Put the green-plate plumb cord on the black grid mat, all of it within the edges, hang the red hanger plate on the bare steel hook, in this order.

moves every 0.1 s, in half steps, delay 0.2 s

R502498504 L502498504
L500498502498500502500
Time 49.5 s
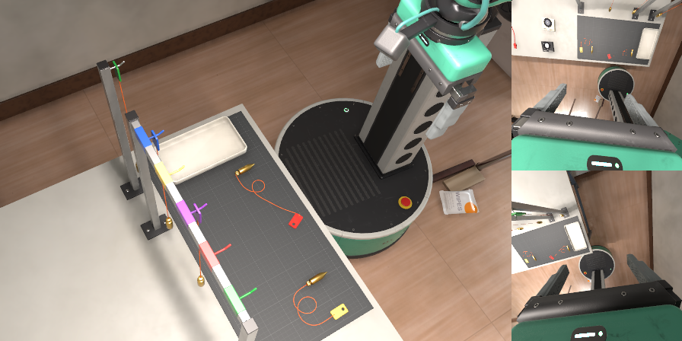C561 R458649447500600500459500591110e480606538 L551634352500600499460501592110e644588345

L498500500497502508500
L498504496494504517500
L495508492490506523500
L493512491489508529500
L491512491487510533500
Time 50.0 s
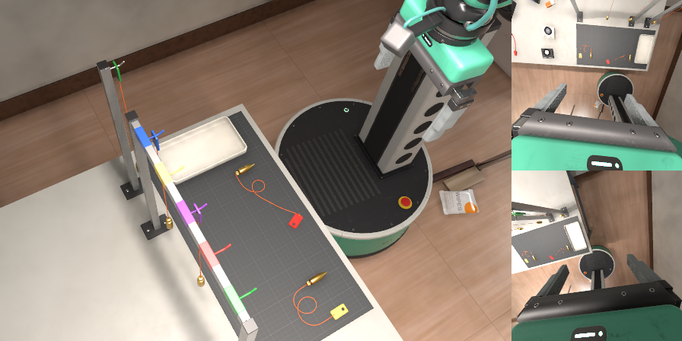C561 R459649447501600500459500591110e480606538 L550636351489599495462500593110e649592344

L491510489487508533500
L489508489487508533500
L489508491489508535500
L489508491489508535500
L489506491489508533500
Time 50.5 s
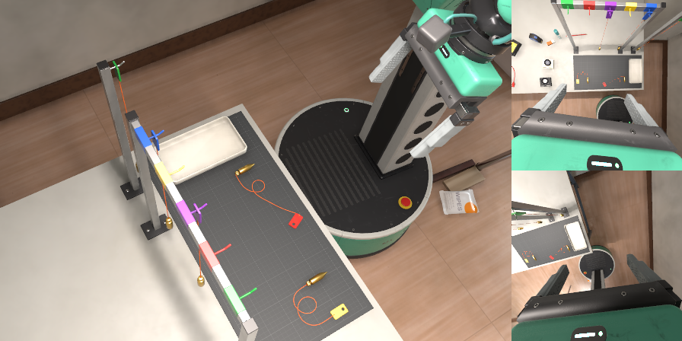C561 R459649447501600500459500591110e480606538 L547639347459590487469500595110e659612337

L487506491489508533500
L487506493491508533500
L487504493491508531500
L487502493491506529500
L487502493493506529500
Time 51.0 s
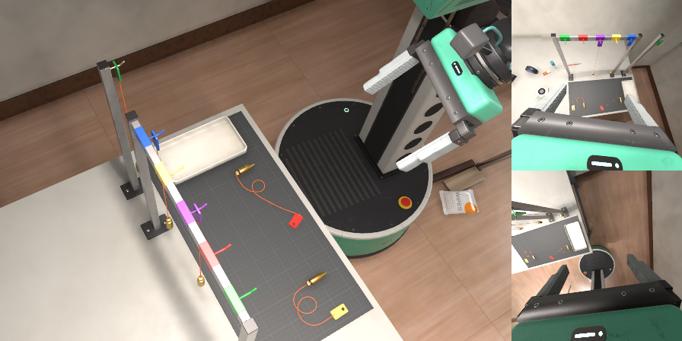C561 R459649447501600500459500591110e480606538 L544641343432572484477500597110e658649329

L487502493495506529500
L487502493493504531500
L485502493493504533500
L483502492493506535500
L477502490493506535500
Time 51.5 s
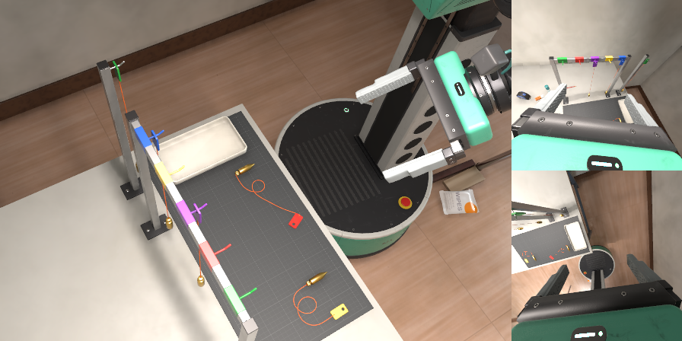C561 R459649447501600500459500591110e480606538 L540642340414549484482500598110e648683333

L473502493494504537500
L464502498494500537500
L450504501494498537500
L439508510495496531500
L432512521496494520500
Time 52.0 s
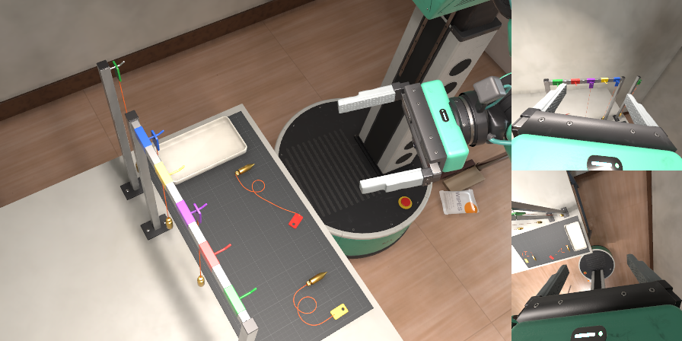C561 R459649447501600500459500591110e480606538 L530644337403517484484500599110e641707345

L431512531497490512500
L433514539501490506500
L436516544500490500500
L436520548500490496460
L437522552502488496460
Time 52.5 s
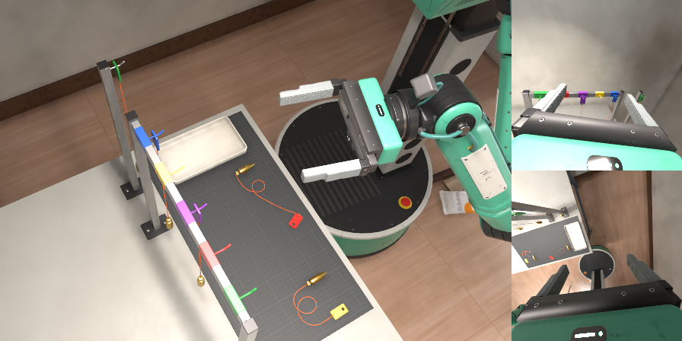C561 R459649447501600500459500591110e480606538 L512649344403507476476500597110e623716350

L435522557502488496460
L434524561502490496460
L432528565502490496477
L434532569502490496500
L433534573502490496500
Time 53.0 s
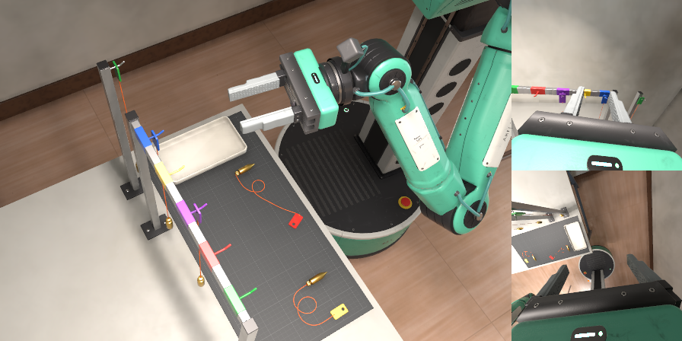C561 R458649447501600500459500591110e480606538 L493656359407511466466500594044e599723361

L433536573500490496500
L433534575500490498500
L435536577500490500500
L435538577500492500500
R502498502 L439538574500494502500
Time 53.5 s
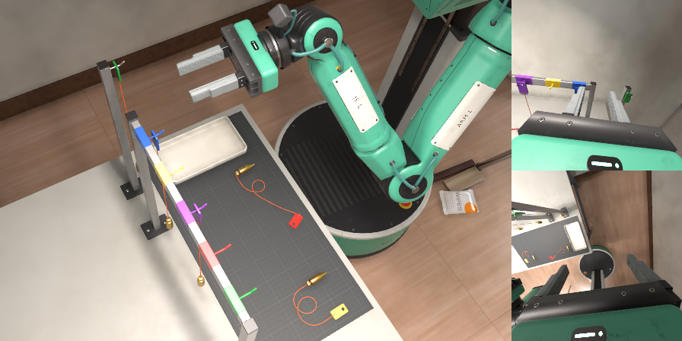C561 R458649448501600500459500591110e480606538 L475666378411514457457500590044e580729381

L446534568500494502500e468506561
L455530557500494502500e473502549
L464524546
L475518533500498502500
L486510521
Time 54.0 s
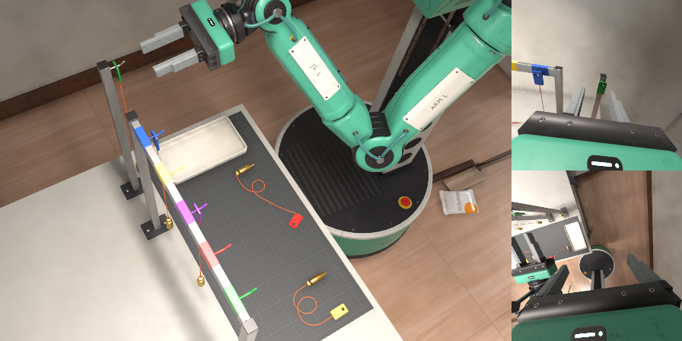C561 R458649448501600500459500591110e480606538 L460676395413513452452500588044e572731397

L495504511
hold
hold
hold
hold
hold
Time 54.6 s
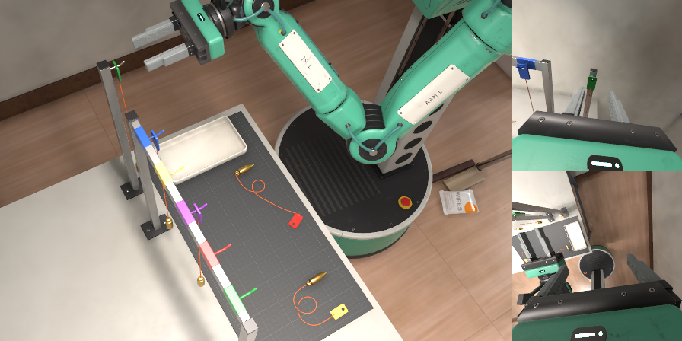C561 R458649448501600500459500591110e480606538 L458678398413512452451500587044e571731400

L504496500
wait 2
L502498498
L495500492
L488500485
L480502478
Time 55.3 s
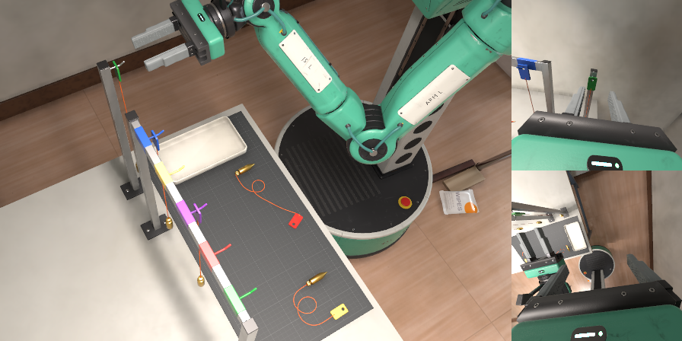C561 R458649448501600500459500591110e480606538 L457678397413512452451500587044e571731400

L473502474
L473502474
L480502478498500500500
L484500483
L489498487
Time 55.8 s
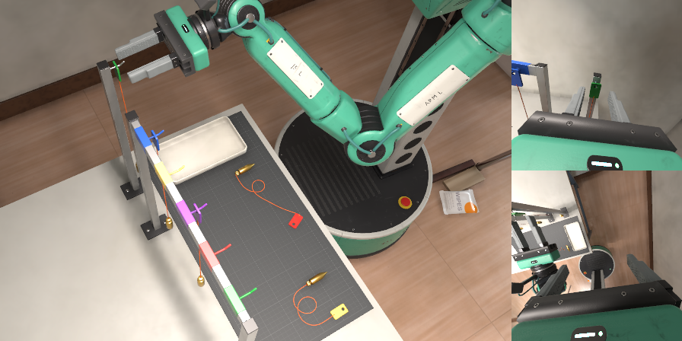C561 R458649448501600500459500591110e480606538 L450679391413512452451500587044e568728397

L493498491
L497500494
hold
hold
L502498500500500500460
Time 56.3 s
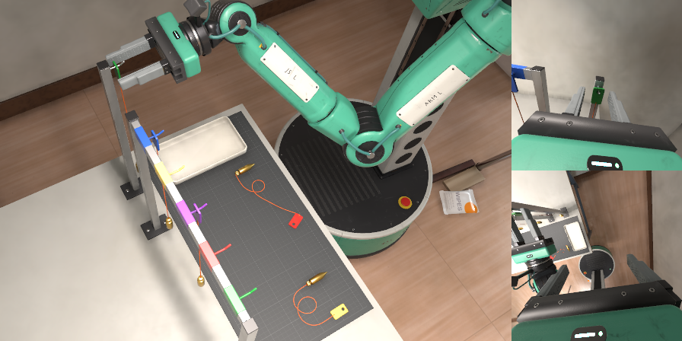C561 R458649448501600500459500591110e480606538 L448679389413512451451500587044e567727397

L502498500500500500460e497496494
L502498502500500500460e497496494
hold
hold
hold
L504496500500500500473
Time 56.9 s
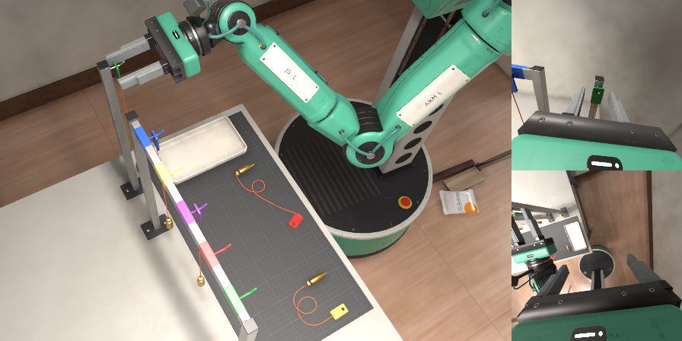C561 R458649448501600500459500591110e480606538 L448679389413512451451501587028e567727396

hold
hold
hold
hold
hold
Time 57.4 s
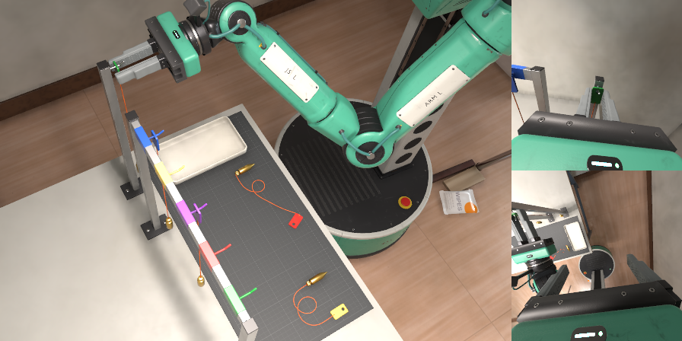C561 R458649448501600500459500591110e480606538 L448679389413512451451501587020e567727396

hold
L502498502504500498500
L504498504505500493500
L509498505509500485500
L515496507510500479500
L517492508510500479500
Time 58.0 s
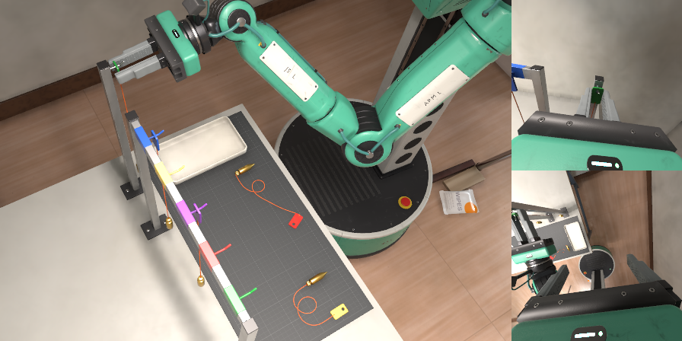C561 R458649448501600500459500591110e480606538 L448679389414515452451500587020e566726396

L519490508510500483500
L519488508511500485500
L521490508508500483500
L523494510507500485500
L527500507507498489500
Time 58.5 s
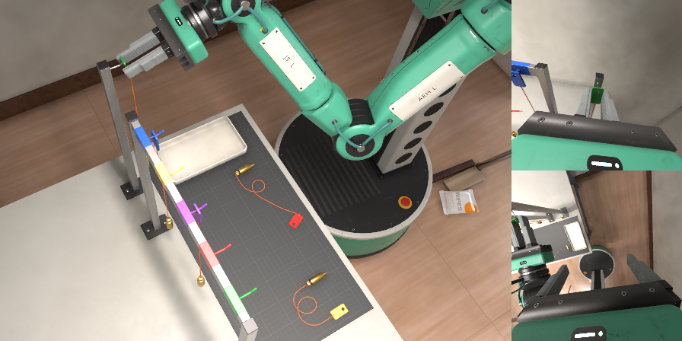C561 R458649448501600500459500591110e480606538 L452677392418536455452500587020e560722399

L532506501507498489500
L536510496505500489500
L541514492505500489500
L545520486507500487500
L546524477507500487500
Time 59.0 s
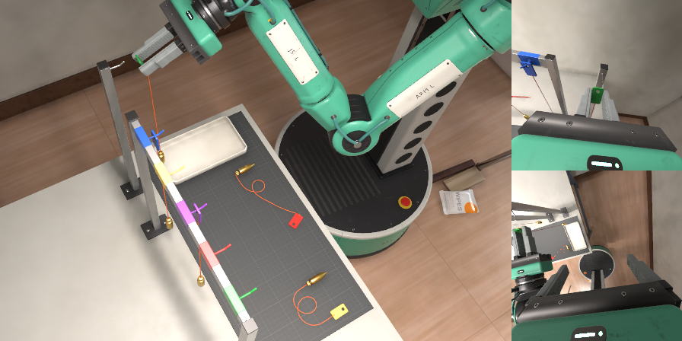C561 R458649448501600500459500591110e480606538 L460679393423547457451500587020e561723400

L547528469507500487500e526514479
L551534463507500487500e532514475
L554538455509498485500
L557542448508498483500
L559548442510500483500
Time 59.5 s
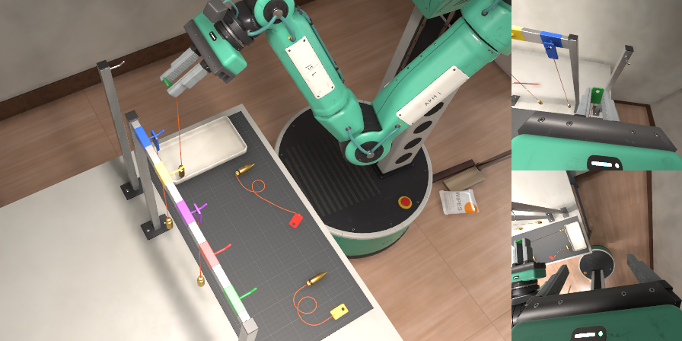C561 R458649448501600500459500591110e480606538 L473687385429559460451500587020e569727395

L556554440510498481500
L552560441510498479500
L547566443512496479500
L543570446512496479500
L539576446514496477500
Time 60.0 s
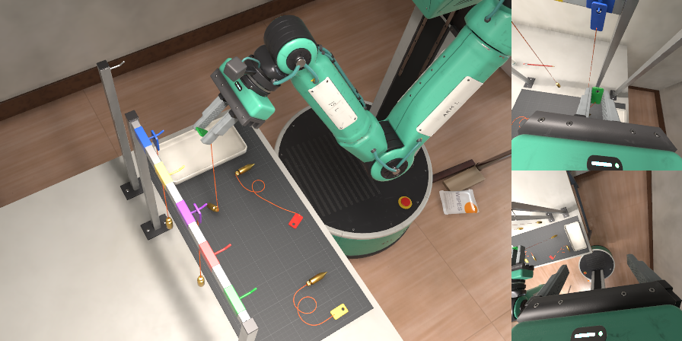C561 R458649448501600500459500591110e480606538 L487701370441573466450500587020e580732389

L535580446514494477500
L531584451514492477500
L530590455514492479500
L526596461514492479500
L525598463514492477500
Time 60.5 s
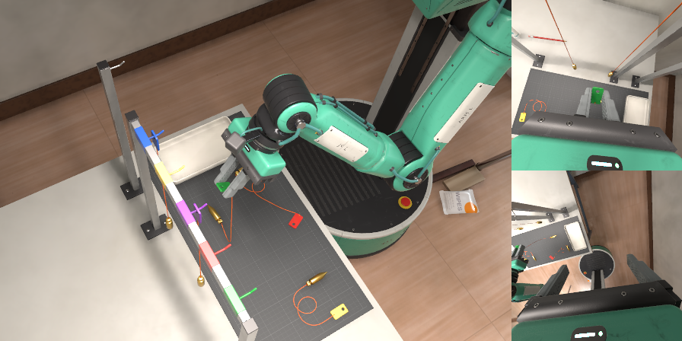C561 R458649448501600500459500591110e480606538 L496723355460588474446500584020e589734386

L523600466516490476500
L521602468516490478500
L519604468516490480500
L521600468516490480500
L521594470514492481500
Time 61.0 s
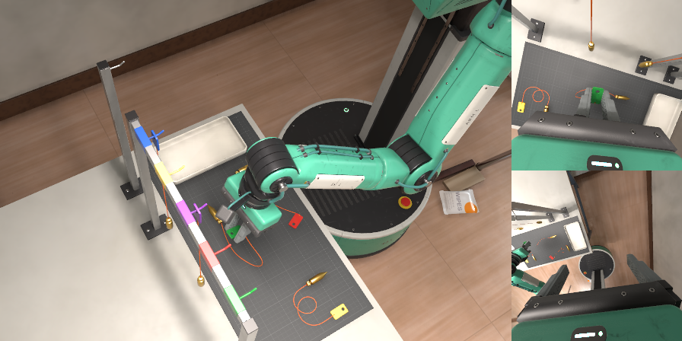C561 R458649448501600500459500591110e480606538 L502751346481597486439500579020e592735385

L518584474512492483500
L516568478511494487500
L513550485509496491500
L509530489505496493500
L506516495504498496500
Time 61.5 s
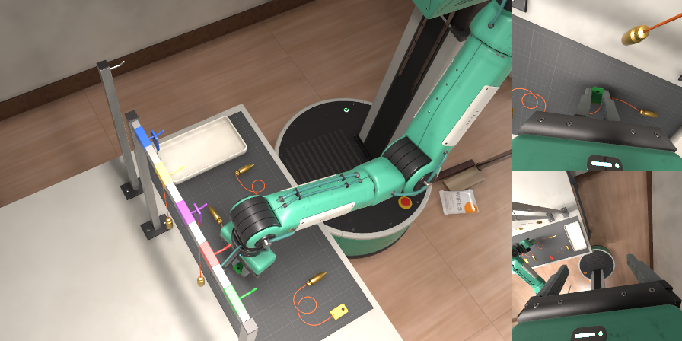C561 R458649448501600500459500591110e480606538 L507774338497600498433500574020e589733383

L502506500
hold
hold
hold
hold
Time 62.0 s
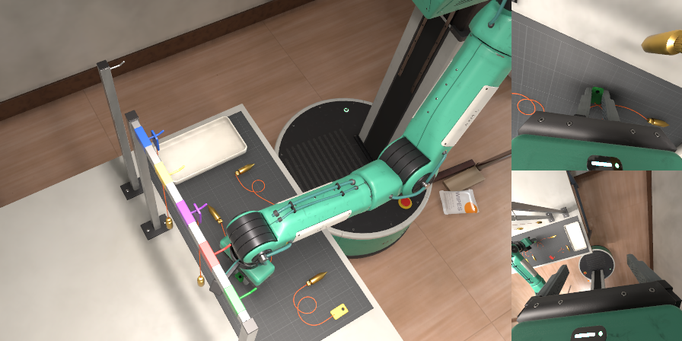C561 R458649448501600500459500591110e480606538 L508778337500600500432500574020e588733383

hold
L500498502
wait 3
L502500502
L502504502
L502508502
L500510502
L500510502
L502498502
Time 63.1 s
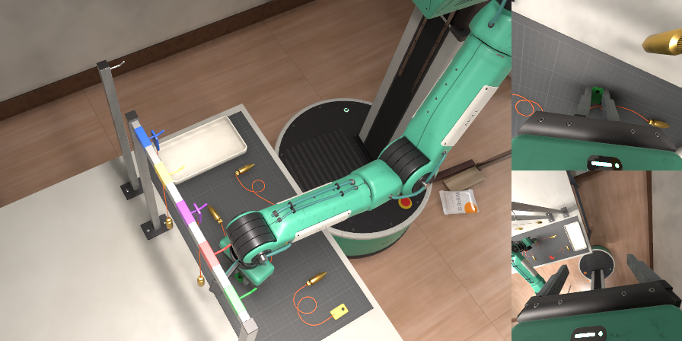C561 R458649448501600500459500591110e480606538 L508779337500600500432500574020e588733383

hold
hold
hold
hold
hold
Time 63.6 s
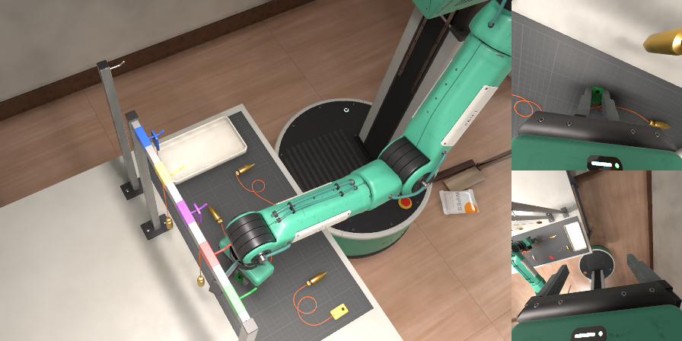C561 R458649448501600500459500591110e480606538 L508779337500600500432500574020e588733383

L502498502500500500524
hold
hold
hold
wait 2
L500498500
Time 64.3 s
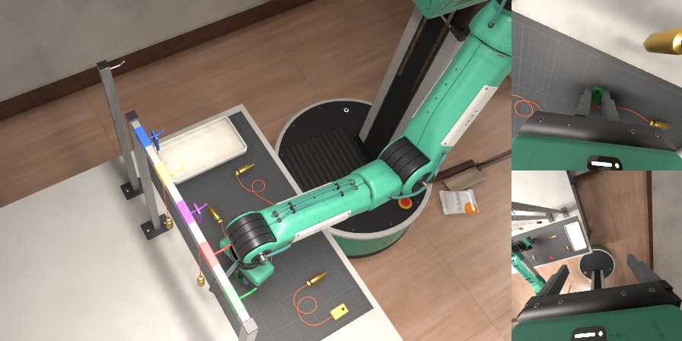C561 R458649448501600500459500591110e480606538 L508779337500600500432500574034e589733383

hold
hold
hold
L504484504
L509470511500498500500
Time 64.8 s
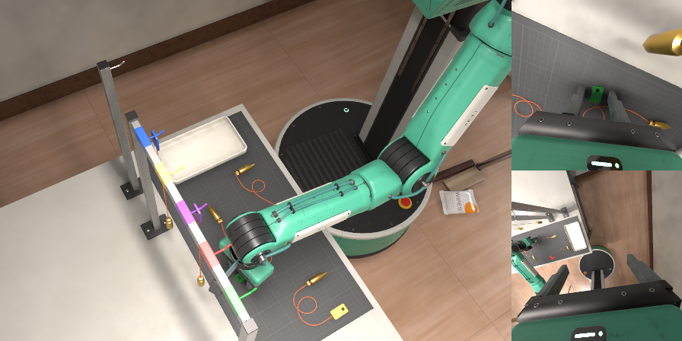C561 R458649448501600500459500591110e480606538 L508779337500600500432500574044e588733383

L525462528500494500500
L541466548500490500500
L557478567500484500500
L566492580500482500500
L571502583500482500500
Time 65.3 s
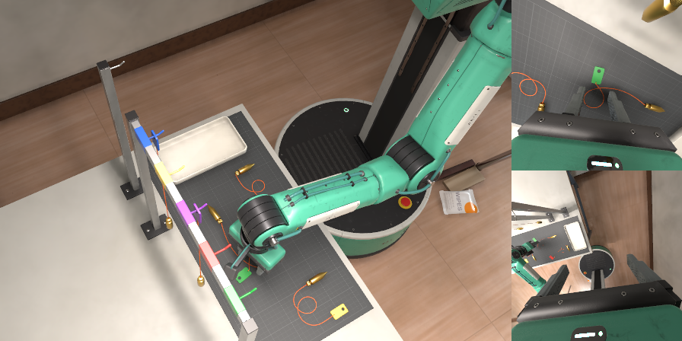C561 R458649448501600500459500591110e480606538 L515772347500600500427500568044e596738389

L568508582502482500500
L561514572502484500500
L550518559500486498500
L532512535500492498500
L516504517
